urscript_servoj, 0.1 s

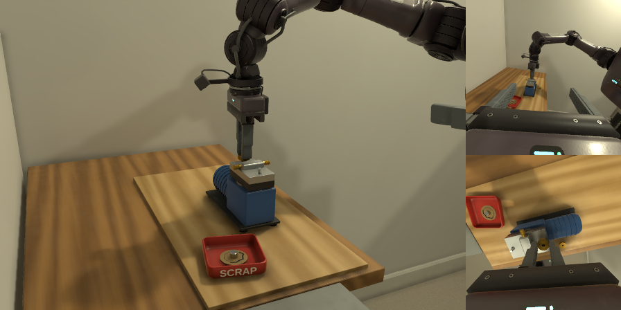R joints 116 37 -124 78 -77 24 -41, 569 -280 152, 0 0 -100, -19 -98 0, 24. L joints 56 61 -37 90 -65 58 -130, 512 173 334, -3 -99 -10, -100 2 7, 110. Torso joints 730. Base. Camera 963 470 434, -42 -85 -33, -90 44 1
servoj([2.0248, 0.6465, -2.1582, 1.3611, -1.3500, 0.4145, -0.7217]) # right
rq_move(200) # right
servoj([0.9812, 1.0595, -0.6466, 1.5675, -1.1279, 1.0203, -2.2699]) # left
rq_move(0) # left
set_torso([0.730])
set_base([0.000, 0.000, 0.0000])

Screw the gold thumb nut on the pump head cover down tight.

servoj([2.0282, 0.6405, -2.1689, 1.3614, -1.3435, 0.4137, -0.2200]) # right
rq_move(214) # right
servoj([0.9790, 1.0596, -0.6479, 1.5671, -1.1269, 1.0204, -2.2725]) # left
set_torso([0.732])
set_base([0.000, 0.000, 0.0001])
